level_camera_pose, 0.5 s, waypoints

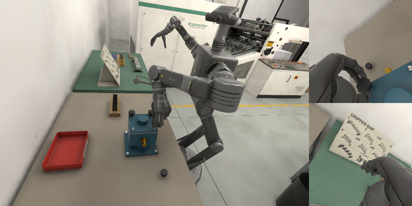R 72 275 1329, 0 100 0, -100 0 2, 96, tips 15 -12 123, 21 106 124, 4 106 125, -13 107 122, -28 104 102. L 64 444 529, 0 100 0, -28 0 96, 24, tips 17 -28 124, 24 -67 125, 7 -66 124, -10 -43 56, -22 -42 51. Base. Camera 641, 7 54 84, 99 -13 0
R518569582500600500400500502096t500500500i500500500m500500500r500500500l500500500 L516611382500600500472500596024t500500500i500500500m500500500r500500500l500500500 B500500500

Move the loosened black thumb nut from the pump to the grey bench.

L516607382500600500473500596009t501481494i498509497m500509497r500501500
